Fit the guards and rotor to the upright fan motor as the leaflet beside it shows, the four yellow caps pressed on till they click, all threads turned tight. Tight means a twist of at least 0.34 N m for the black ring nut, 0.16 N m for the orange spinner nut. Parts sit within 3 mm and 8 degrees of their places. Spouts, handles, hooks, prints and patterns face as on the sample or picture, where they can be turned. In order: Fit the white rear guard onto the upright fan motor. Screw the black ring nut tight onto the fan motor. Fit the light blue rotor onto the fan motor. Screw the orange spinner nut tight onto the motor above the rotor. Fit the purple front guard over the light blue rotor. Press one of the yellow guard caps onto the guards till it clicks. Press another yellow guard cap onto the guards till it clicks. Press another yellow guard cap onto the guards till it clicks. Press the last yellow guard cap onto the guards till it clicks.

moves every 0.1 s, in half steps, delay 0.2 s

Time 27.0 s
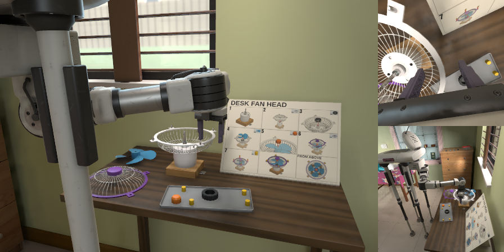C515 R520581504499600501587501450074e510522415

R499474490
R497462467
R493458433
R492462399
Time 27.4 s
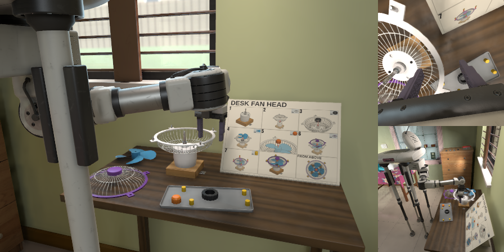C515 R519576502499600501587501450074e509520412

R490468379
R489490375
R490522379
R490560400
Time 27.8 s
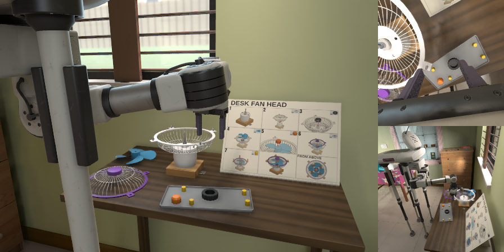C515 R517570479500600502587501450074e506516389

R493596430497500500500
R495614462
R498616483
R499598496
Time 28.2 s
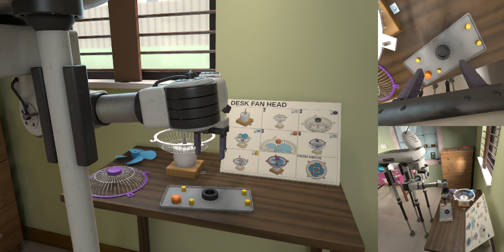C515 R516587464500600500587500450074e502525375

R500570500
R500540500
R500516500
hold
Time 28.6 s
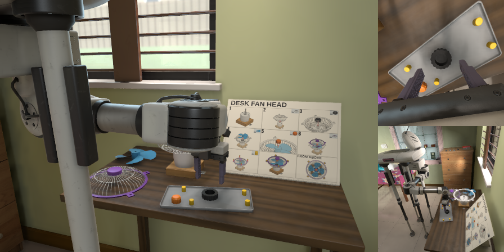C515 R516603463500600500587500450074e502532375

hold
R501516501
R501532501
R500542500
R501542499
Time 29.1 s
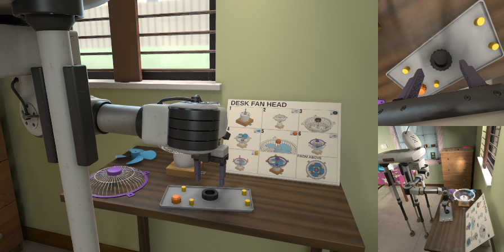C515 R516605463500600500587500450074e502534376

R501534499
R500524500
R499512501
R500504500
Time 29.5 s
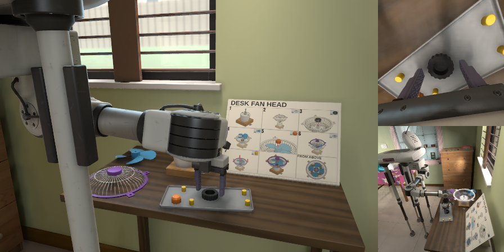C515 R516613463500600500587500450074e502537376

hold
hold
R500500500500500500460
R500500500500500500460
R500500500500500500460
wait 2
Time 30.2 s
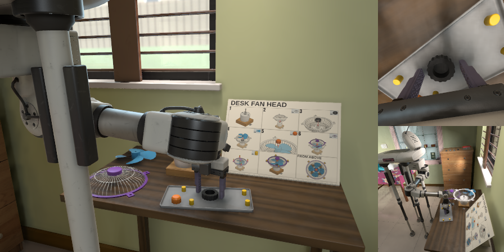C515 R516614463500600500587500450074e502537376

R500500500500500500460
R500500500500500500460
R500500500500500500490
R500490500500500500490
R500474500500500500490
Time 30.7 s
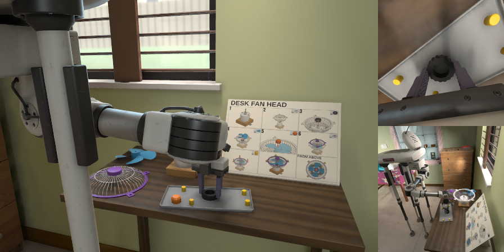C515 R516614463500600500587500450051e502537376

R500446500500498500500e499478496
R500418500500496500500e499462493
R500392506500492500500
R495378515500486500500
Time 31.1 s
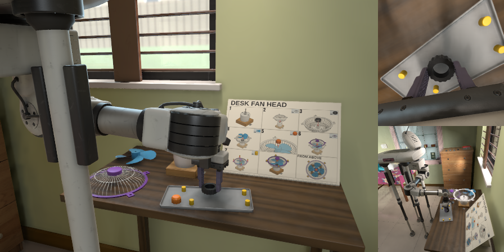C515 R516604463500600500587500451052e502533375

R487374531500482500500
R481382547500482500500
R474396570500482500500
R466414591500482500500
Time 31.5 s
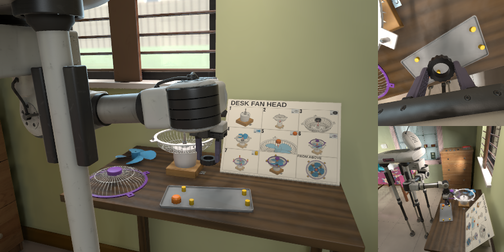C515 R514579469500600501592500461051e503520379

R460432604500482500500
R455450614500482500500
R455468620500480500500
R453484624500480500500
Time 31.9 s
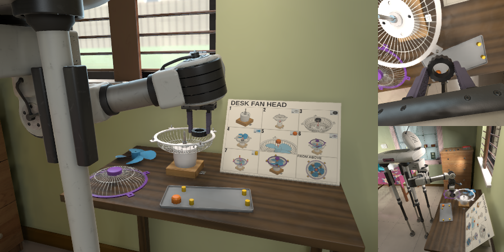C515 R506564489500600500596500473051e507512399

R455510617501482501500
R459542606501482501500
R471570578501484499500
R484584542501486499500
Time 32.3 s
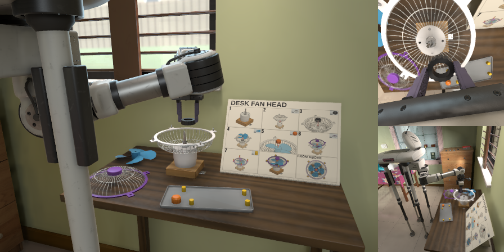C515 R497565513499600500599501486051e508513424

R495576513501490499500
R500556500
R500532500
hold
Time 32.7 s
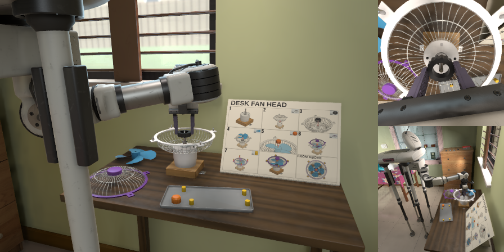C515 R495580519500600500600500494051e508520430

hold
hold
R503512500
R501522501
R501526501
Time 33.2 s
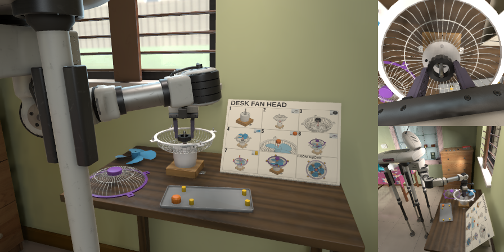C515 R495581519500600500600500494051e508521430

R500520500
R500516500
R500512500500508500500
R500506500500546500500
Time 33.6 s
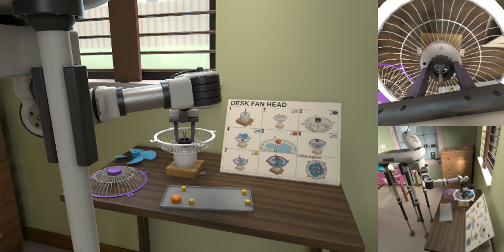C515 R495586519500600500600500494051e508523430

R500504500500588500500
R500504500500612500500
R500504500500616500500
R500504500500618500500
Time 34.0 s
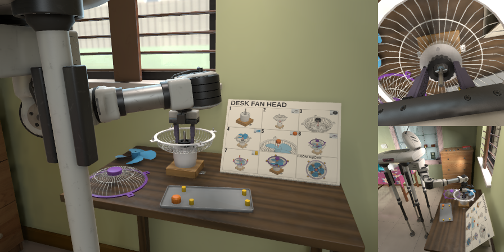C515 R495587519500600500589500455051e508522430

R500504500500618500500
R500504500500618500500
R500504500500618500500
R500504500500618500500
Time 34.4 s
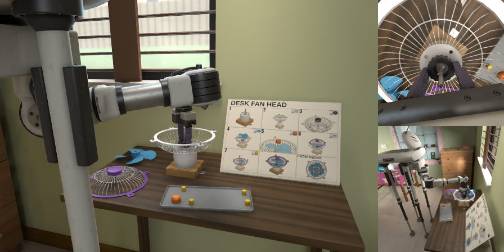C515 R495587519500600500529500404051e508520430

R500504500500618500500
R500504500500618500500
R500504500500618500500
R500504500500618500500e499494501
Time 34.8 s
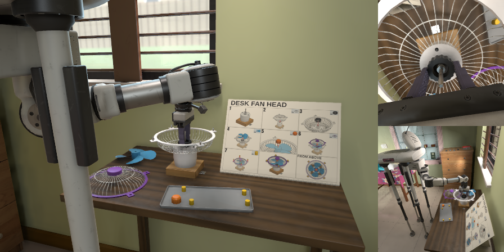C515 R495587519500600500449500414051e507518430

R500504500500620500500
R500504500500620500500
R500504500500618500500
R500504500500618500500
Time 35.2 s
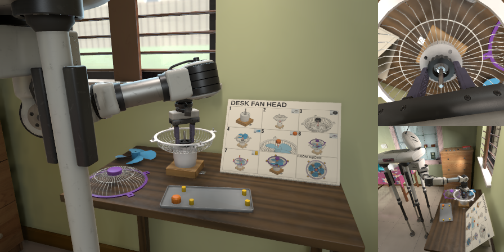C515 R495587519500600500402500479051e507516431

R500504500500618500500
R500504500500618500500
R500504500500618500500
R500504500500618500500
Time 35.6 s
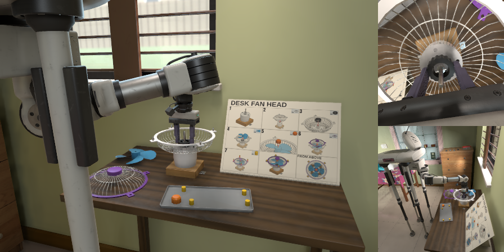C515 R495587519500600500418500557051e506512431

R500504500500618500500
R501504499500618500500
R501504499500620500500
R501504499500620500500e496486504
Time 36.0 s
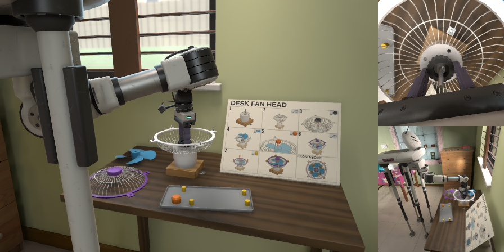C515 R495587519500600500486500599051e505508432

R501504499500618500500
R501504499500618500500
R501504499500612500500
R501504499500574500500
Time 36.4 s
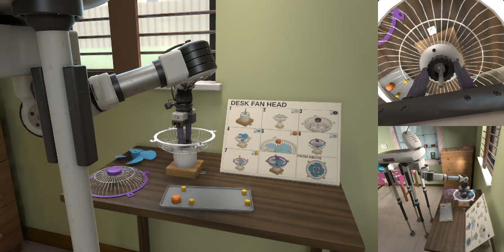C515 R495587519500600500563500578051e504504433

hold
hold
hold
R500500500
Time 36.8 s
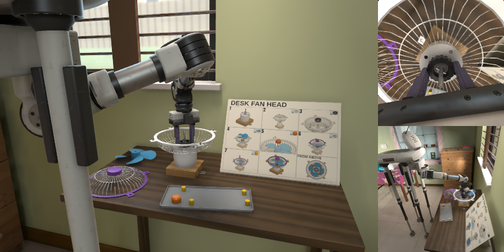C515 R495587519500600500590500545051e503502433

hold
hold
hold
R500500500500500500511
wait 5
R500502500500482500500
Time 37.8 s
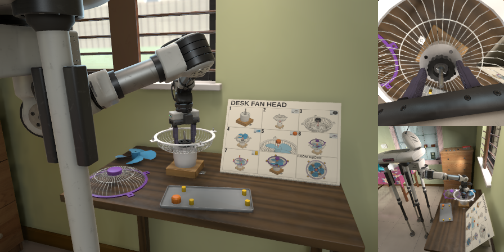C515 R495587519500600500590500545062e503502433

R501502499500438500500
R501504499500396500500
R501502499500378500500
R499502499500374500500
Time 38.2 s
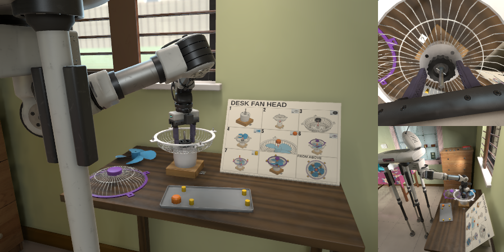C515 R495587519500600500574500567062e504504433

R500500500500374500500
R500500500500374500500
R500498500500374500500
R499500499500374500500
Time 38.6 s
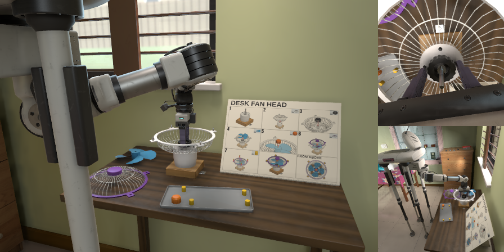C515 R495588519500600500495500600062e505509432

R500500500500374500500
R500500500500374500500
R501500501500374500500
R500500500501374501500
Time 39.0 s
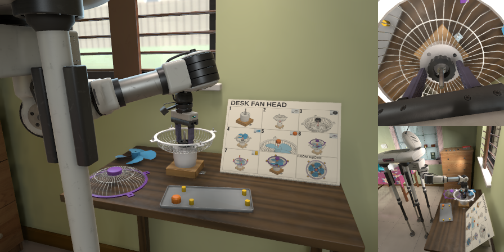C515 R495588519500600500419500559062e506513431

R500500500500374500500
R500498500500374500500
R499498501500374500500
R500500500500374500500
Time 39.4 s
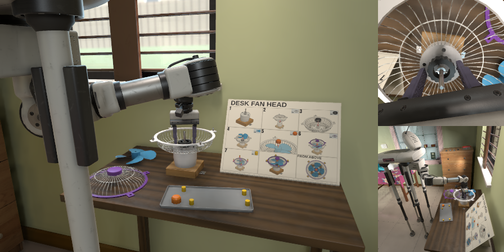C515 R495587519500600500403500475062e507516431

R500500500500374500500
R500500500500374500500
R499500501500374500500
R500500500500376500500
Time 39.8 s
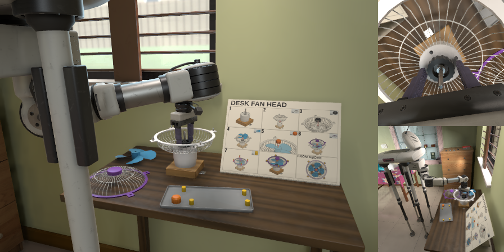C515 R495587519500600500459500409062e508519430

R500500500500376500500
R500500500500374500500
R500500500500374500500
R500500500500374500500e501518501
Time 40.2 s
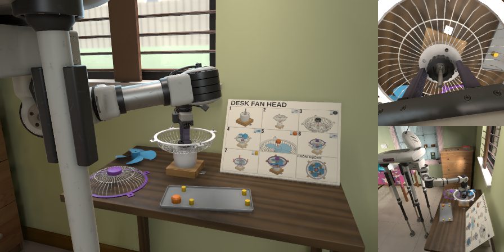C515 R495587519500600500544500410062e508521430

R500500500500374500500
R500500500500392500500
R500498500500438500500
hold
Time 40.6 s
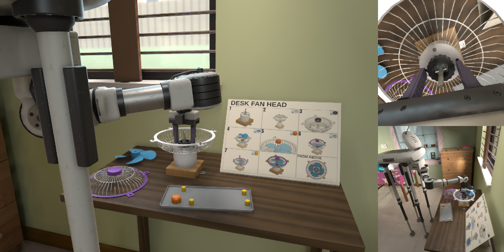C515 R495587519500600501597500477062e508524430

R500500500500498500500
hold
R500500500500500500460
R500500500500500500460
R500500500500500500460
hold
